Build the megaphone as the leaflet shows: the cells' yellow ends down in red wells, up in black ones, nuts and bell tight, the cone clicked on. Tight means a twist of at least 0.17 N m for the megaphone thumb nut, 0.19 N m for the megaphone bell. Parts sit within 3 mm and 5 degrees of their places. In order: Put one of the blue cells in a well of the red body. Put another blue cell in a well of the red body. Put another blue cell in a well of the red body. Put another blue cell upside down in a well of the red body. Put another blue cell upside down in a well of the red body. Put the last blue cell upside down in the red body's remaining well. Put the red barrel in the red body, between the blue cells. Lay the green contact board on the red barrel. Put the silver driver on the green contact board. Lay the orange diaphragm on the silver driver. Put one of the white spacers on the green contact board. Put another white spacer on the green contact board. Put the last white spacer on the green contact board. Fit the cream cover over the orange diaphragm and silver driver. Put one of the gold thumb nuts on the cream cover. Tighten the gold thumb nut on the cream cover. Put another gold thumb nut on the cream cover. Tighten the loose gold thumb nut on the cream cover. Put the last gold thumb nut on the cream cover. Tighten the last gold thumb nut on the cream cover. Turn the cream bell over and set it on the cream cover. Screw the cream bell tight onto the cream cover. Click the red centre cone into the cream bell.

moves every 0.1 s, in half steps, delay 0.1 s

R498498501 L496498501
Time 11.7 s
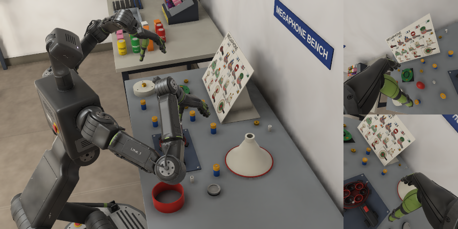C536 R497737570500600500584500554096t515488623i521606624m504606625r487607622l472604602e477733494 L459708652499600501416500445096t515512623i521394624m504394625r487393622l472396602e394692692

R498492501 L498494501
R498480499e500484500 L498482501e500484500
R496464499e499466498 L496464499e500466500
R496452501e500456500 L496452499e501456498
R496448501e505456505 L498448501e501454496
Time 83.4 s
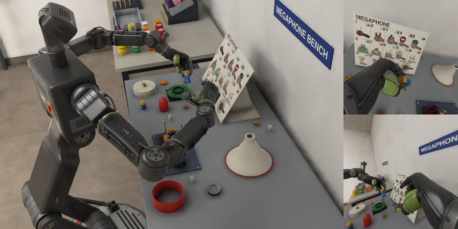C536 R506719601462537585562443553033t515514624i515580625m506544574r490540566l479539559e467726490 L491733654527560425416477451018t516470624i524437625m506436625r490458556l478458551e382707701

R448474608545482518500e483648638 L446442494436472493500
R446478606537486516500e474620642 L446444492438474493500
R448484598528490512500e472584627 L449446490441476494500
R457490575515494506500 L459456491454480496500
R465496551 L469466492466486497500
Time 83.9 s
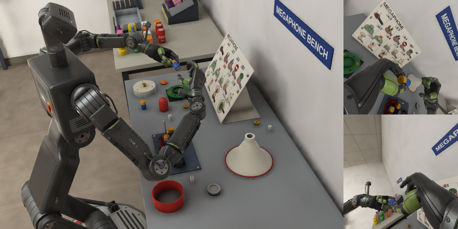C536 R492712629447501585565436542034t515513624i515580625m506544575r490540566l479539559e461753522 L479717651550511414426454451018t516470624i524437625m506436625r490458556l478458551e364712705

R481498526 L484482491480492497500
L495494495
hold
L501498498
hold
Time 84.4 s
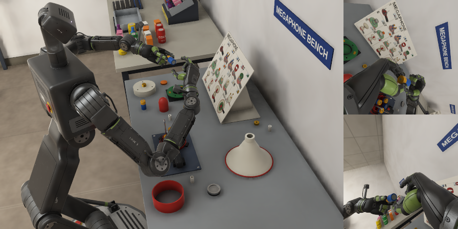C536 R489712634447501585565436541034t515513624i515580625m506544575r490540566l479539559e461754524 L476713651555500416428450453018t516470624i524437625m506436625r490458556l478458551e361713705

hold
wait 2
R499500498 L499498498
R499500496 L499498496
hold
hold
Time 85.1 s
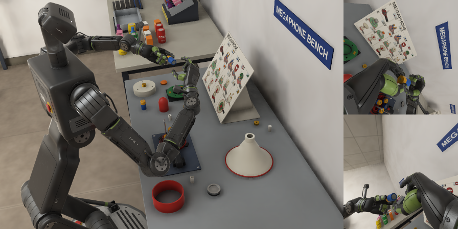C536 R489713634447501585565436541034t515513624i515580625m506544575r490540566l479539559e461754524 L476713650555500416428449453018t516470624i524437625m506436625r490458556l478458551e362713705

hold
R485498510502504501500t500505500i500495500
R473500524504508501500
R469500529t500505500i500495500
R476500529i500497500m500500499
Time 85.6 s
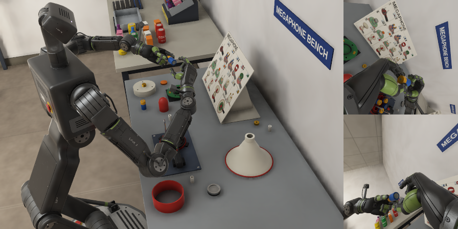C536 R485713638450499586567436538027t515518624i515576625m506544575r490540566l479539559e459756526 L476713650555500416428450453018t516470624i524437625m506436625r490458556l478458551e362713705

R487496517t501508499i501492499m500500497r500501498l500501498
R496498505t500503500i500497500m500500499r500501500l500501500
Rt500499500i500501500m500500501r500500501l500500501
hold
Rt500504500i500496500
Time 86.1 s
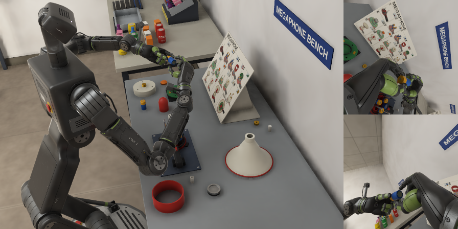C536 R484713641450499586567436538023t515520624i515573625m506544574r490540566l479539560e459757528 L476713650555500416428450453018t516470624i524437625m506436625r490458556l478458551e362713705

Rt500504500i499496500
Rt500505500i499496500
Rt500504500i500496500
Rt500504500i500495500
Rt500504500i500495500
Rt500504500i500495500
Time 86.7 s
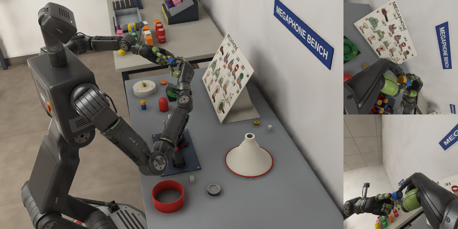C536 R484713641450499586567436538013t515527624i515567625m506544574r490540566l479539560e459757528 L476713650555500416428450453018t515470624i524437625m506436625r490458556l478458551e362713705

Rt500504500i500501500
Rt500503499i501495499r500500499l500500499
Rt501509497i502488496m500500497r500500497l500500498 L499498498
Rt501515495i502481494l501500497
Rt501516495m500500497r500500497
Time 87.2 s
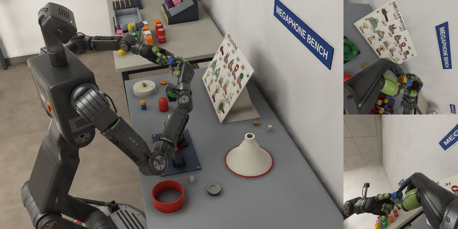C536 R484713641450499586567436538010t515529624i515565625m506544572r490540565l479539558e459757528 L476713650555500416428450453018t515470624i524437625m506436625r490458556l478458551e362713705

Rm500500497r500500497l501501497
Ri503484495m500500497r500500497
Rm500500497r500500497l500500498
Rm500500497r500500497l500500498
hold
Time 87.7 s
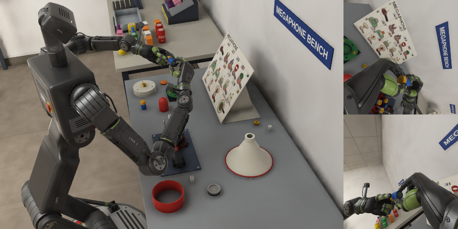C536 R484713641450499586567436538010t515530624i516565625m506544568r490540560l479540555e459757528 L476713650555500416428450453018t515470624i524437625m506436625r490458556l478458551e362713705

Rm500500497r500501497l500501498 Lt502488497i499507498m500506498
Lt501496499i500502499m500502499
Rm500500497l500501498 Lt500501500i500499500m500499500
Rm500501498r499501499 Lt500503500i500497500m500497500
Lt500505500i500495500m500495500
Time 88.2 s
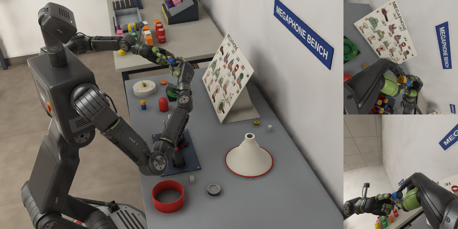C536 R484713641450499586567436538010t515530624i516565625m506544564r490541557l479541552e459757528 L476713650555500416428450453021t515471624i524436625m506435625r490458556l478458551e362713705

Lt500507500i500492500m500492500r500501502l500501501
Rt502516495r500502499l500501500 Li500494500m500494500r500502506l501502505
Lt500503500m500498500r500500505l500501504
Lr500501503l500501503
Lr500500502l500500502
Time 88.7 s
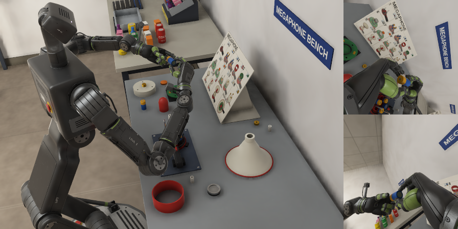C536 R484713641450499586567436538010t515530624i516565625m506545563r490543556l478542551e459757528 L476713650555500416428450453035t515478624i524428625m506428625r490459562l478460556e362713705

L496498501
L488498513r500500502l500500502
L478498527r500500502
L474498536r500500502l500500502
L474498536r500500502
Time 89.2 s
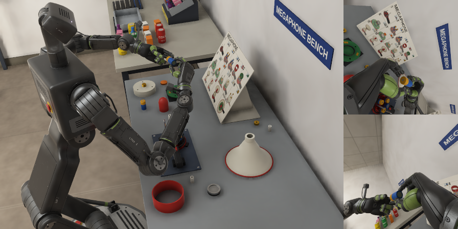C536 R484713640450499586567436538010t515530624i516565625m506545563r490543556l478542551e459757528 L473713656555500416428449453035t515479624i524428625m506428625r490459565l478460558e356711706

L484498522l501500501
Ll501501501
hold
Rt503516495i502484495
hold
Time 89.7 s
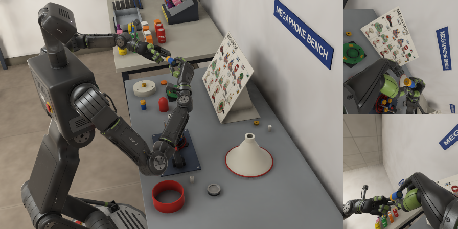C536 R484713641450499586567436538010t515530624i516565625m506545563r490543556l478542551e459757528 L471714659554500416428449453035t515479624i524428625m506428625r490459566l479461560e353711706

hold
R499502489501490488500 L481504518516504502500
R501506480505476474500 L462512539534508505500
R503510474508466463500e529480529 L446518560550512507500
R502512469508458456500 L435522569558514508500
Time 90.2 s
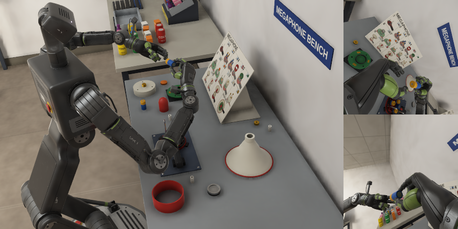C536 R483715637437506578548425545010t516530624i515565625m506545563r490543556l478542551e461755532 L464717667550521416427458447035t515479624i524428625m506428625r490459566l479461560e347707707

R503512466509456453500 L432522573562514509500
R504512464509454453500 L431524572564516509500
R501514465509454453500 L431524572564516509500
R501514465509454451500 L431526570564514509500
R499512466507454450500 L432526568564516507500
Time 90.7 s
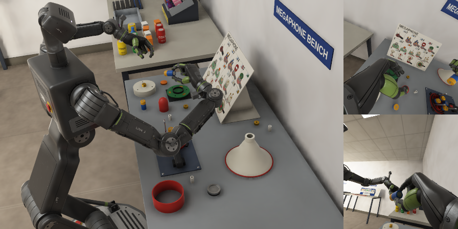C536 R483720627420534549491412546010t516530624i515565625m506545563r490543556l478542551e474742544 L444726688535569437421486440035t515479624i524428625m506428625r490459566l479461560e331700705

R497512466507454450500 L432526568564516509500
R497514466507454450500 L432528568564514509500
R496514468509454453500e528434541 L433528565562514509500
R496510470507460458500e530432519 L442526555554514508500
R495508474506466462500e536422497 L450522547546512506500
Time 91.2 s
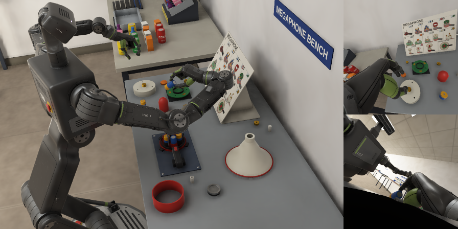C536 R483726618427566521439425525010t516530624i515565625m506545563r490543556l478542551e483725553 L426735708522595481413511451035t515479624i524428625m506428625r490459566l479461560e317694700

R495510474506468464500e537412487 L456518540540510505500
R495512472506466464500e530408489 L464516534534508505500
R494514469506464462500e521414491 L470512527528506503500
R492518467507460458500e514432495 L479508515518502503500
R492520462508458455500e510450492 L491502504
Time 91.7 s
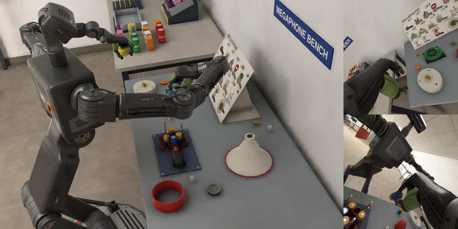C536 R482731611452587505412452496010t516530624i515565625m506545563r490543556l478542551e490703550 L417740718518598508410520462035t515479624i524428625m506428625r490459566l479461560e310691696

R492522462509456453500e506466485
R492526461509456453500e506464479
R490536462506456454500e506450479
R492546462506458454500e503458474
R493560471505470468500e503490482
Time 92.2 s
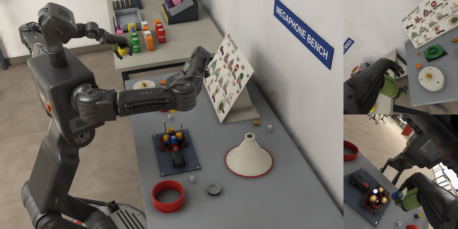C536 R482741601494600500410495457010t516530624i515565625m506545563r490543556l478542551e492692543 L417740718518598508410520462035t515479624i524428625m506428625r490459566l479461560e310691696

R496570484504486486500
R500570494
R501560498
R499536498t500515495
R497512497
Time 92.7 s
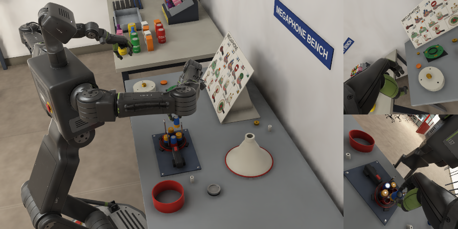C536 R482757599500600501413500451010t516530624i515565625m506545563r490543556l478542551e492699543 L417740718518598508410520462035t515479624i524428625m506428625r490459566l479461560e310691696

R499500498
hold
hold
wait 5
R499500498
R501504498
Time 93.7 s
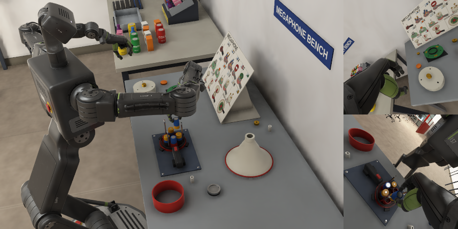C536 R482758599500600501413501451010t515530624i515565625m506545563r490543556l478542551e492699543 L417740718518598508410520462035t515479624i524428625m506428625r490459566l479461560e310691696

R500508500
R500508500
R498508499502500501500
R499508498
R499508496
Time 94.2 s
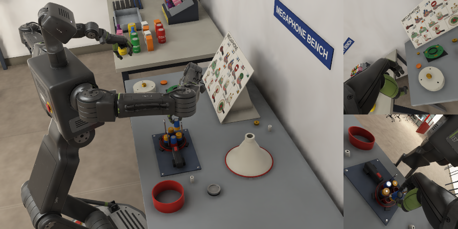C536 R482760600500600502413501451010t515530624i515565625m506545563r490543556l478542551e491700543 L417740718518598508410520462035t515479624i524428625m506428625r490459566l479461560e310691696

R501508498
R501510498
R499510498
R499508498
R499508498
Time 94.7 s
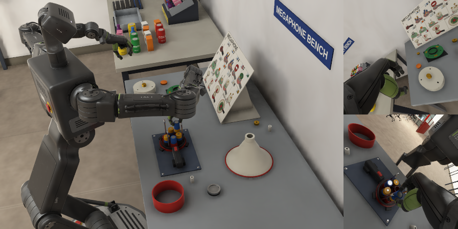C536 R482763600500600502413501451010t515530624i515565625m506545563r490543556l478542551e491702543 L417740718518598508410520462035t515479624i524428625m506428625r490459566l479461560e310691696

R499508498
R499508498e499498502
R501508496
R501508498
R499510498
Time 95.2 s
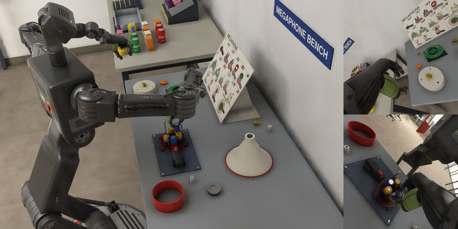C536 R482766600500600502413501451010t515530624i515565625m506545563r490543556l478542551e491703544 L417740718518598508410520462035t515479624i524428625m506428625r490459566l479461560e310691696

R499508498
R499508496
R499508498
R501510498
R501510498t502515496
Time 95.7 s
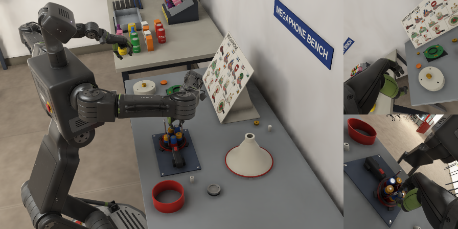C536 R482769600500600502413501451010t515530624i515565625m506545563r490543556l478542551e491704544 L417740718518598508410520462035t515479624i524428625m506428625r490459566l479461560e310691696

R499508496
R499508496
R499508498
R499508498
R499508498
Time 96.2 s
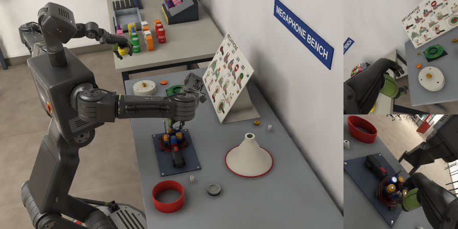C536 R482772600500600502413501451010t516530624i515564625m506545563r490543556l478542551e491706544 L417740718518598508410520462035t515479624i524428625m506428625r490459566l479461560e310691696

R499510498
R499506498
R499498498
hold
hold
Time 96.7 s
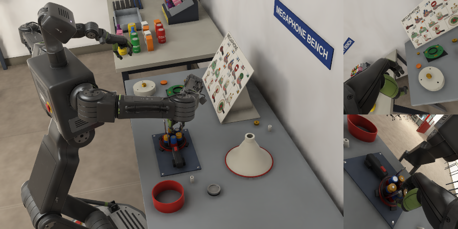C536 R482773600500600502413501451010t516530624i515564625m506545563r490543556l478542551e490706544 L417740718518598508410520462035t515479624i524428625m506428625r490459566l479461560e310691696

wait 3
Rt501514496i502486496
Rt501506498i501493498
Rt500499500i500501500
Rt500497500i500503500
Rt500497500i500503500
hold
R501498498m500499502r500499501l500499501
R501484498t500499500i500501500m500499505r500499502l500500503
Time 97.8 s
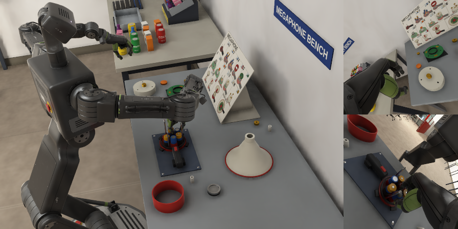C536 R482773600500600502413501451016t516526624i515568625m506545563r490543556l478542551e490706545 L417740718518598508410520462035t515479624i524428625m506428625r490459566l479461560e310691696

R501462498t499499500m500498507r500498506l500499504
R499444496m500499507r500499504l501497504
R499434496m500500505r500499507l501498505
R499436498m500501503
R499442498m500500502r500499503e503468497
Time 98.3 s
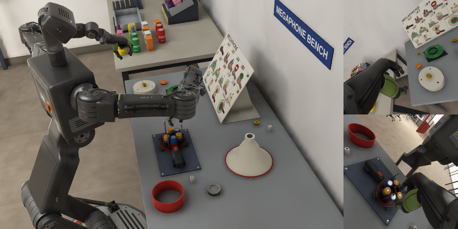C536 R482759600500600502413501451016t515525624i515569625m506543572r490540565l479539558e491700542 L417740718518598508410520462035t515479624i524428625m506428625r490459566l479461560e310691696

R501462498m500500502r500500501l500500501
R501484498r500500501
hold
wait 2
Rt500499500i500501500
Rt500494502i500508502m499501507
